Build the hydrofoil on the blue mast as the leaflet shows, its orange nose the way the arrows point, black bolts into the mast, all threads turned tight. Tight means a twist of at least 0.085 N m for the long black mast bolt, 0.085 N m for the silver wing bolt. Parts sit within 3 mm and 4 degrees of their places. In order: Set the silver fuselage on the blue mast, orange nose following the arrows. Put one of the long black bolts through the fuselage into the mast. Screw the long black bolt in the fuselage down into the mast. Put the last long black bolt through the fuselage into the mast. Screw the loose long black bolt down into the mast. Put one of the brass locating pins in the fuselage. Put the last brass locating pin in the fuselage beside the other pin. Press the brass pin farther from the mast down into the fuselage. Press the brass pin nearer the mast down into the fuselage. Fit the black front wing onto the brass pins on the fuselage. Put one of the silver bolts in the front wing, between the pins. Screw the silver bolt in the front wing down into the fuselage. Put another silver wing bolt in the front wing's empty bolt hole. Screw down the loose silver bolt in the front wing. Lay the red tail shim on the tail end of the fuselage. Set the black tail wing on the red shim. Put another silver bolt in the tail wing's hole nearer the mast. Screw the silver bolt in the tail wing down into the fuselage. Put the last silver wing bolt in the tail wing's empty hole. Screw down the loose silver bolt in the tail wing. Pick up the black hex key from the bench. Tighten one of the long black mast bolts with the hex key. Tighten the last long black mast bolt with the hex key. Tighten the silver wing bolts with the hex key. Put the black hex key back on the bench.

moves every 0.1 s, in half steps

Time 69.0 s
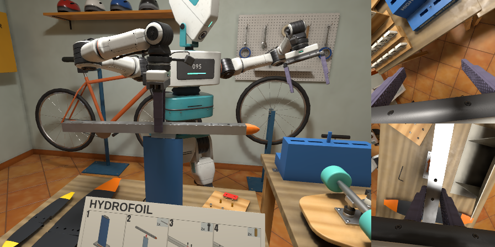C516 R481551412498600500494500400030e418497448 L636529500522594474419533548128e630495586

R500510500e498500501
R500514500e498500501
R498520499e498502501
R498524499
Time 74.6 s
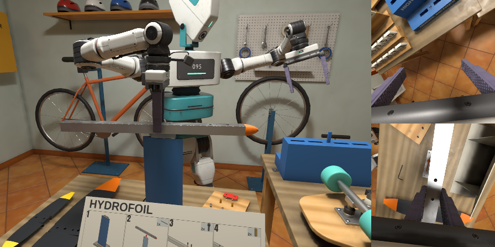C516 R480551412498600500494500400030e418496448 L636529499522594474419533548128e630495586

R500498506
R500498506
R502498507
hold
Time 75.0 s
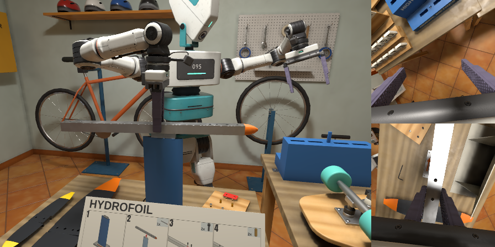C516 R480551412498600499494499400030e417496449 L636529499522594474419533548128e630495586

R505498504
hold
R505498504
hold
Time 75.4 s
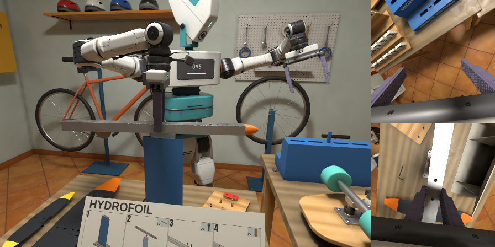C516 R481551413497600500494500400030e417496448 L636529499522594474419533548128e630495586

R506496502
R506498500
R506498500
hold
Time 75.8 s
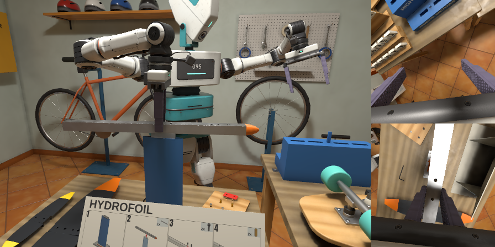C516 R481551413497600500494500400030e418496448 L636529499522594474419533548128e630495586

hold
R503498497
R505496497
R505498497
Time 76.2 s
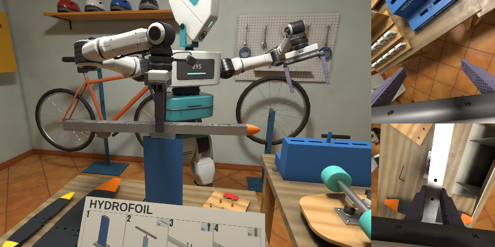C516 R482551413497600500494500400030e419496448 L636529499522594474419533548128e630495586

R503498497
R501498496
hold
R501498496
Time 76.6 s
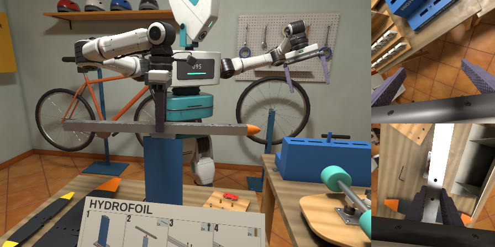C516 R482551412497600500494500400030e419496448 L636529500522594474419533548128e630495586

R500498494
hold
R497498495
hold
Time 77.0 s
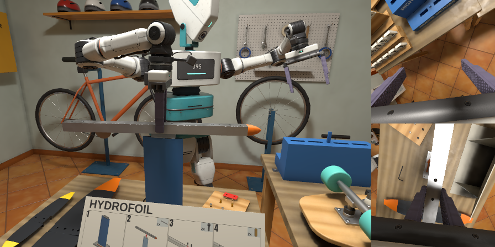C516 R482551411497600500494500400030e419496448 L636529500522594474419533548128e630495586

hold
R496498499
R494498498
hold
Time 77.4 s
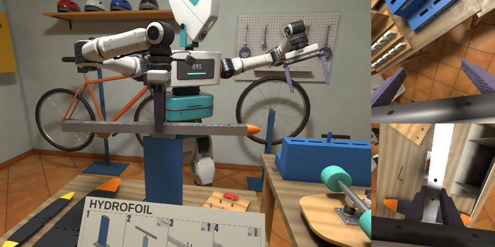C516 R481551411498600500494500400030e419496448 L636529499522594474419533548128e630495586

R496498499
R496498499
R496498501
R496498501
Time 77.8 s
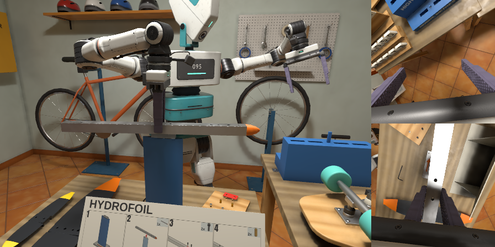C516 R481551411498600500494500400030e418496448 L636529499522594474419533548128e630495586

R496498501
R496498501
R495498503
hold
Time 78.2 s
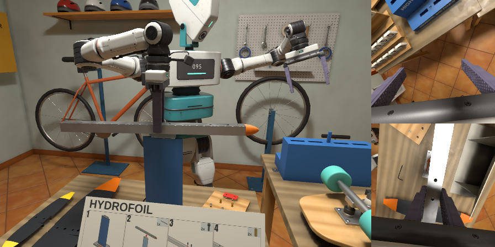C516 R480551411498600500494500400030e418496448 L636529499522594474419533548128e630495586

R497498503
R497498503
R499498504
R499498504
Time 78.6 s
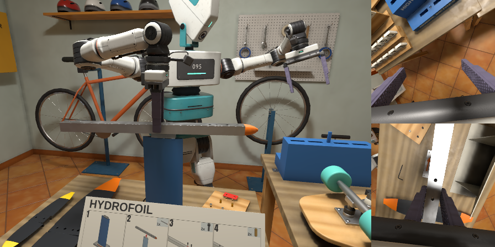C516 R480551412498600500494500400030e417497448 L636529499522594474419533548128e630495586

R500498506
R500498506
R502498507
hold
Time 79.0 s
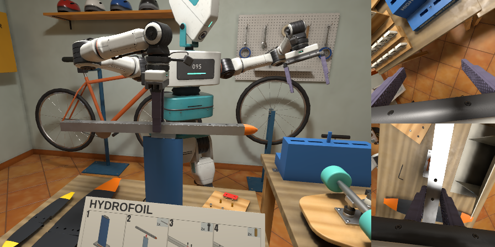C516 R480551412498600500494500400030e417497448 L636529499522594474419533548128e630495586

R503496505
hold
R503498503
R505498504
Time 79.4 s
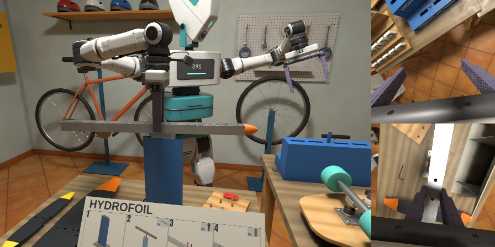C516 R480551413497600500494500400030e417497449 L636529499522594474419533548128e630495586

hold
R505498504
hold
R504498501
R506496500
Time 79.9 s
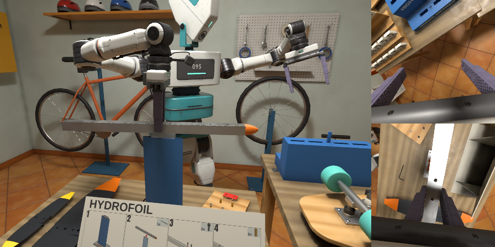C516 R481551413497600500494500400030e418496448 L636529499522594474419533548128e630495586

hold
R504498501
R502498499
hold
